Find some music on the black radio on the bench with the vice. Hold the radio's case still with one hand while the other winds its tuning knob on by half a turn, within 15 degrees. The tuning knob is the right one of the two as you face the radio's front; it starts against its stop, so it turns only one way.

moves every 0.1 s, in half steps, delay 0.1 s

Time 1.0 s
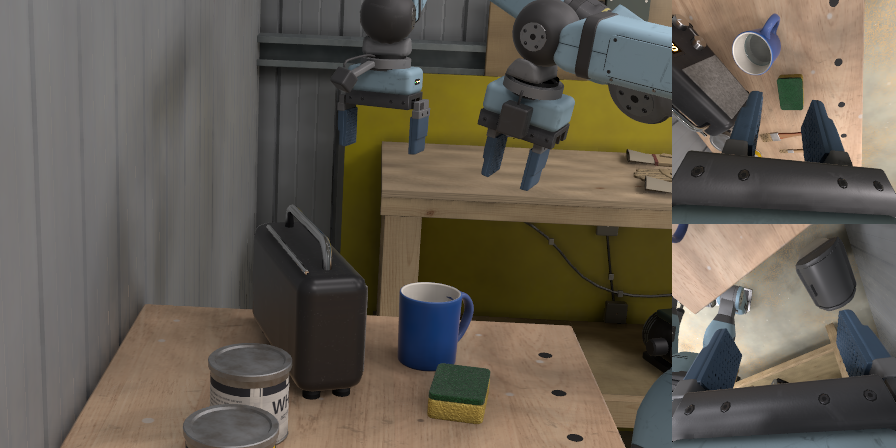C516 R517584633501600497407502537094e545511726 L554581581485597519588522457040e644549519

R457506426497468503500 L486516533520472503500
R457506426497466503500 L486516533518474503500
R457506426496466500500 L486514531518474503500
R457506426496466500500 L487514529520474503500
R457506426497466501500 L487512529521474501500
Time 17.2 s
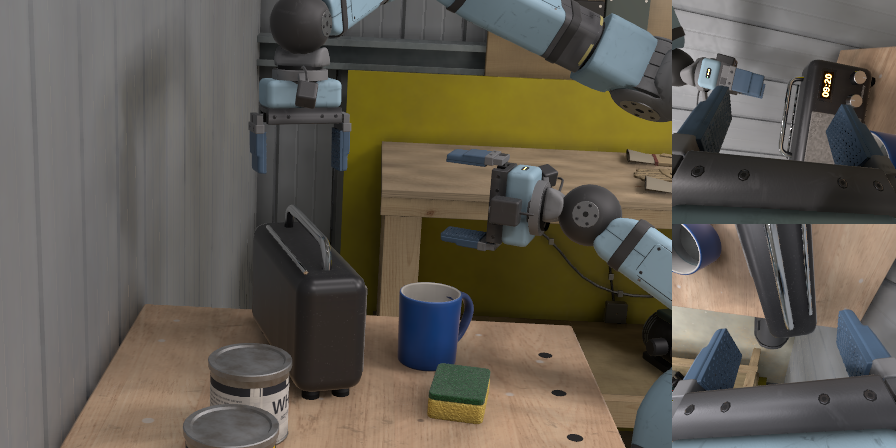C516 R491583598503600492404500472094e532521690 L539591602408499540499600500094e661633539

R498502499
hold
hold
hold
hold
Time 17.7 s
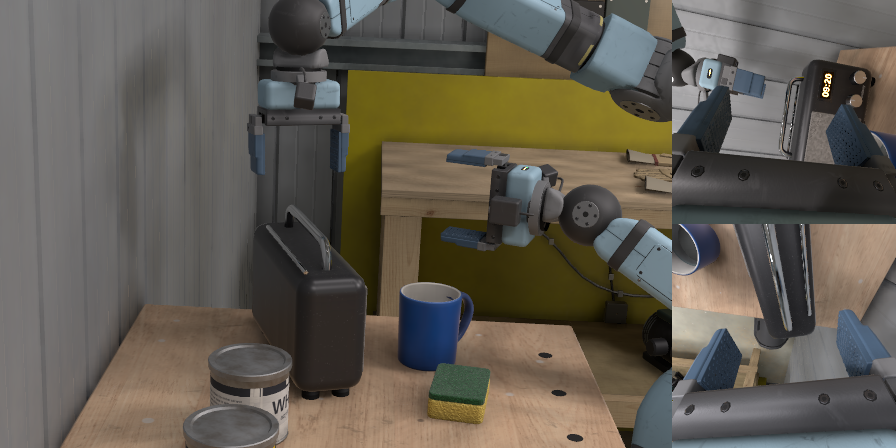C516 R490584598503600492404500472094e532521690 L539591602408499540499600500094e661633539

hold
hold
hold
hold
hold
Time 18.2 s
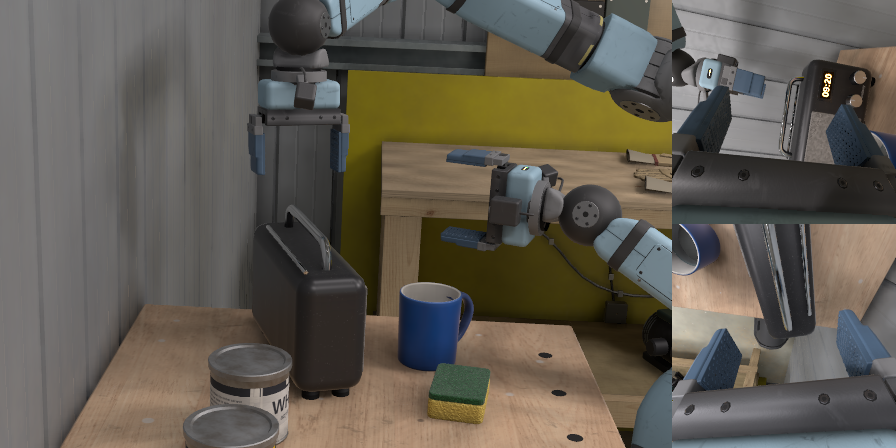C516 R491584598503600492404500472094e532521690 L539591602408499540499600500094e661633539

done
